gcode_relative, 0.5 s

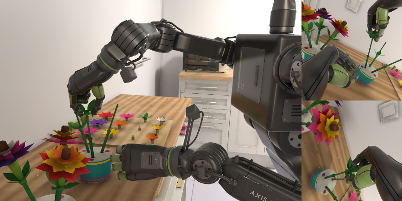R 552 79 221, 5 -46 -89, 98 18 -4, 8, tips 15 29 125, 15 63 126, 7 43 72, -10 40 65, -21 40 58. L 448 142 130, 30 -87 -40, -95 -25 -16, 11, tips 15 -34 124, 21 -60 125, 4 -60 125, -12 -60 122, -28 -62 109. Base. Camera 442 786 419, -7 -97 -23, -100 7 1

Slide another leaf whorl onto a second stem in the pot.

T1 G91 G1 X-0.5 Y-9.0 Z-24.1 A0.0 B0.0 C0.0 S6.5
T2 G91 G1 X0.0 Y0.0 Z0.0 A0.0 B0.0 C0.0 S10.9
